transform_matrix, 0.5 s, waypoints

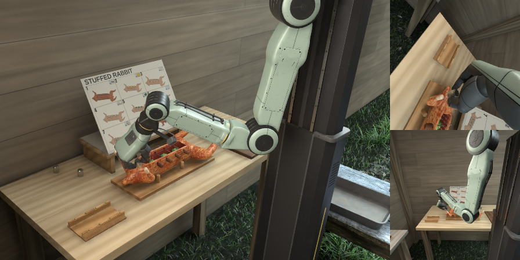R 389 -321 155, -46 -37 -81, 89 -27 -38, 9, tips 19 35 148, 21 74 150, 8 52 83, -14 49 73. Base. Camera 1033 629 839, -62 -65 -44, -74 67 4
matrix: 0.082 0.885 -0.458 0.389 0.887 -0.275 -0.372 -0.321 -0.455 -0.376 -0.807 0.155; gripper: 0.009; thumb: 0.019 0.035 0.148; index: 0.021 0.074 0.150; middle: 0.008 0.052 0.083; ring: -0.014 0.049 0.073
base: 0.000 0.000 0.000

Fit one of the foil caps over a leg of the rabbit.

matrix: 0.048 0.858 -0.512 0.380 0.886 -0.273 -0.375 -0.307 -0.462 -0.435 -0.773 0.153; gripper: 0.000; thumb: 0.020 0.040 0.148; index: 0.021 0.070 0.149; ring: -0.014 0.049 0.074
